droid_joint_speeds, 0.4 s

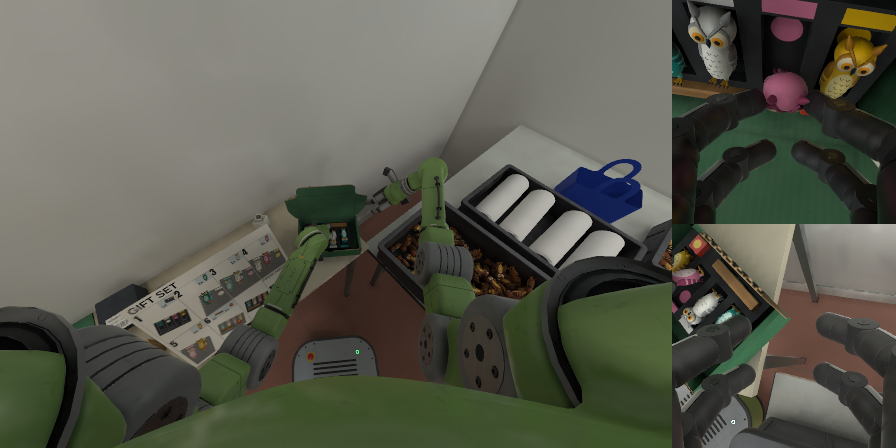R joints 16 7 56 29 68 -105 62, 614 -202 964, 24 53 -82, 72 -66 -21, 40, tips 18 -28 146, 18 28 147, -18 28 146, -18 -28 147. L joints -26 -19 47 61 1 -62 -37, 558 21 877, 61 -6 -79, -3 99 -10, 21, tips 18 19 147, 18 -18 147, -18 -13 145, -18 13 145. Torso joints 824. Base. Head -5 58. Camera 102 -7 1656, 53 -5 -85, -9 -100 0

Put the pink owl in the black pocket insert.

[0.00, 0.00, 0.00, 0.00, 0.00, 0.00, 0.00, 0.68, 0.000, 0.000, 0.000, 0.000, 0.000, 0.000, 0.000, 0.000, 0.000, 0.000, 0.000, 0.000, -0.06, 0.01, -0.11, -0.05, -0.14, 0.16, 0.10, 0.96, 0.000, -0.001, 0.000, 0.000, -0.002, 0.001, 0.000, -0.003, 0.002, 0.000, 0.002, 0.001, 0.000, 0.000, 0.000, 0.000, 0.00, 0.00]
